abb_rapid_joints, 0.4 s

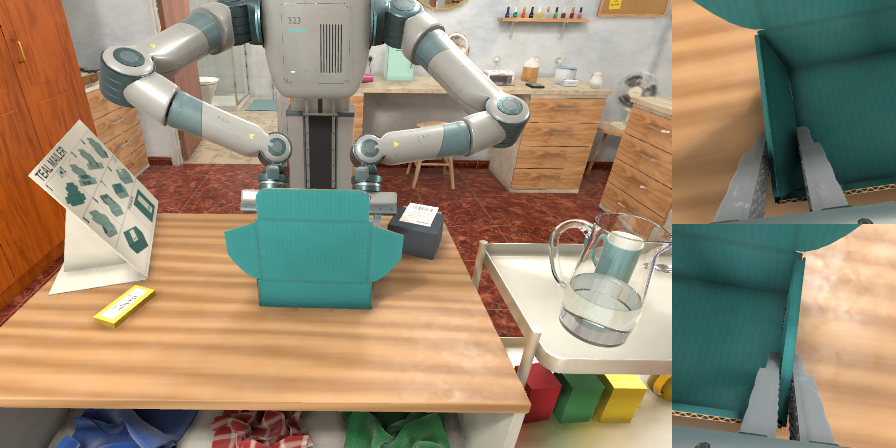R joints 79 23 -117 109 35 -72 107, 617 -82 33, 53 -2 -85, -1 -100 2, 9. L joints 58 34 -89 112 27 -79 81, 620 131 33, 53 0 -84, -3 -100 -2, 27. Torso joints 702. Base. Camera 1380 73 547, -88 -1 -47, -1 100 1
T_ROB_R: MoveAbsJ [79.1,22.6,-116.7,109.2,34.8,-72.4,106.7], vmax, fine, tool0;
T_ROB_R: g_MoveTo 9.2;
T_ROB_L: MoveAbsJ [58.5,34.2,-89.0,111.9,27.0,-79.3,81.4], vmax, fine, tool0;
T_ROB_L: g_MoveTo 26.9;
Set_torso [702.0];
Set_base [0.0,0.0,0.0];

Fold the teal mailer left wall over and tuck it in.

T_ROB_R: MoveAbsJ [78.9,22.3,-117.1,108.5,35.0,-72.7,106.5], vmax, fine, tool0;
T_ROB_R: g_MoveTo 7.2;
T_ROB_L: MoveAbsJ [58.7,34.1,-89.3,111.7,27.0,-80.3,81.4], vmax, fine, tool0;
T_ROB_L: g_MoveTo 14.5;
